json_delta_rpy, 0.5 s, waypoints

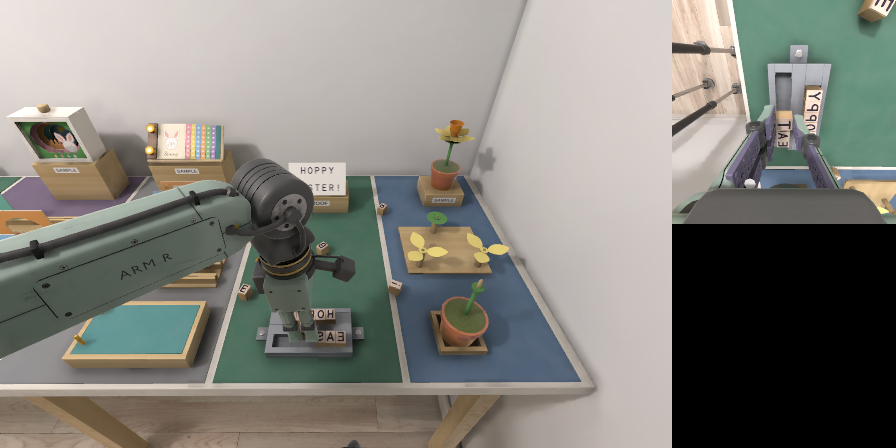R 500 96 68, 0 -7 -100, 99 13 0, 21. Base. Camera 240 11 512, 75 10 -66, 13 -99 0

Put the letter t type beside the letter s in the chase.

{"arm": {"position": {"x": -1.7, "y": -3.2, "z": -14.4}, "grip": 0.14}, "base": {"forward": -0.2, "left": 0.0, "turn_left": 0.0}}
